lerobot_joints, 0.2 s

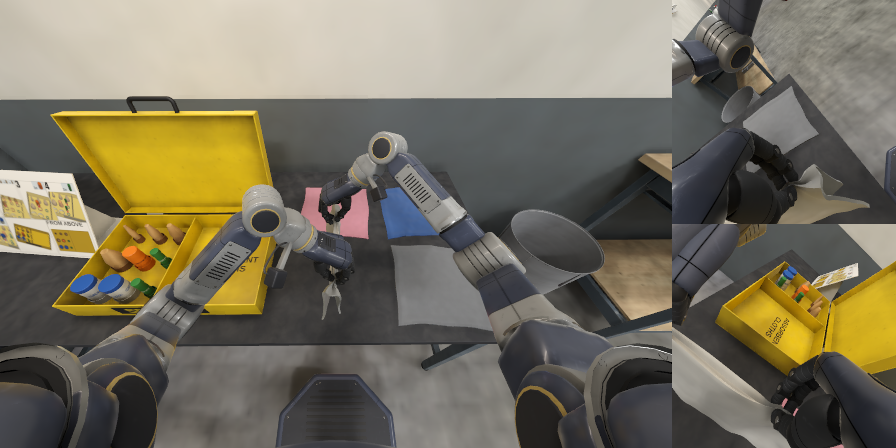R joints 15 64 -53 69 78 -86 -49, 528 2 226, 0 0 -100, -2 100 0, 0, tips 17 43 122, 24 60 125, 5 57 124, -10 43 56, -22 42 51. L joints 29 46 -61 114 69 -94 -24, 347 6 226, 0 1 -100, -1 100 1, 0, tips 16 -42 123, 25 -58 126, 7 -57 124, -11 -43 56, -22 -41 51. Torso joints 662. Base. Head 0 50. Camera 111 0 699, 64 0 -77, 0 -100 0
{"right_j1.pos": 14.7, "right_j2.pos": 63.6, "right_j3.pos": -52.7, "right_j4.pos": 68.8, "right_j5.pos": 78.3, "right_j6.pos": -86.4, "right_j7.pos": -49.1, "right_grip.pos": 0, "right_thumb_x.pos": 16.7, "right_thumb_y.pos": 43.5, "right_thumb_z.pos": 122.2, "right_index_x.pos": 23.6, "right_index_y.pos": 59.9, "right_index_z.pos": 125.4, "right_middle_x.pos": 4.7, "right_middle_y.pos": 56.6, "right_middle_z.pos": 124.5, "right_ring_x.pos": -10.1, "right_ring_y.pos": 42.7, "right_ring_z.pos": 56.2, "right_little_x.pos": -21.8, "right_little_y.pos": 41.8, "right_little_z.pos": 51.0, "left_j1.pos": 29.2, "left_j2.pos": 45.9, "left_j3.pos": -61.5, "left_j4.pos": 113.8, "left_j5.pos": 68.7, "left_j6.pos": -93.7, "left_j7.pos": -23.7, "left_grip.pos": 0, "left_thumb_x.pos": 15.9, "left_thumb_y.pos": -42.4, "left_thumb_z.pos": 122.7, "left_index_x.pos": 24.6, "left_index_y.pos": -58.0, "left_index_z.pos": 125.5, "left_middle_x.pos": 7.2, "left_middle_y.pos": -57.0, "left_middle_z.pos": 124.5, "left_ring_x.pos": -10.5, "left_ring_y.pos": -43.0, "left_ring_z.pos": 56.2, "left_little_x.pos": -22.0, "left_little_y.pos": -41.4, "left_little_z.pos": 51.2, "t1.pos": 662.3, "forward.pos": 0.0, "left.pos": 0.0, "turn_left.pos": 0.0, "pan.pos": 0.1, "tilt.pos": 50.0}

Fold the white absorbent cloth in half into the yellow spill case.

{"right_j1.pos": 14.4, "right_j2.pos": 65.0, "right_j3.pos": -52.1, "right_j4.pos": 68.9, "right_j5.pos": 79.0, "right_j6.pos": -87.6, "right_j7.pos": -48.1, "right_grip.pos": 0, "right_thumb_x.pos": 18.8, "right_thumb_y.pos": 66.0, "right_thumb_z.pos": 110.8, "right_index_x.pos": 21.1, "right_index_y.pos": 44.6, "right_index_z.pos": 119.2, "right_middle_x.pos": 5.1, "right_middle_y.pos": 45.0, "right_middle_z.pos": 118.3, "right_ring_x.pos": -10.6, "right_ring_y.pos": 42.3, "right_ring_z.pos": 55.5, "right_little_x.pos": -21.3, "right_little_y.pos": 41.8, "right_little_z.pos": 50.9, "left_j1.pos": 28.1, "left_j2.pos": 48.0, "left_j3.pos": -59.9, "left_j4.pos": 113.9, "left_j5.pos": 70.6, "left_j6.pos": -94.5, "left_j7.pos": -22.0, "left_grip.pos": 1, "left_thumb_x.pos": 18.5, "left_thumb_y.pos": -68.3, "left_thumb_z.pos": 109.7, "left_index_x.pos": 20.9, "left_index_y.pos": -43.1, "left_index_z.pos": 119.2, "left_middle_x.pos": 5.6, "left_middle_y.pos": -44.2, "left_middle_z.pos": 117.6, "left_ring_x.pos": -10.8, "left_ring_y.pos": -43.3, "left_ring_z.pos": 56.1, "left_little_x.pos": -21.3, "left_little_y.pos": -40.6, "left_little_z.pos": 51.4, "t1.pos": 661.3, "forward.pos": 0.0, "left.pos": 0.0, "turn_left.pos": 0.0, "pan.pos": 0.1, "tilt.pos": 50.0}
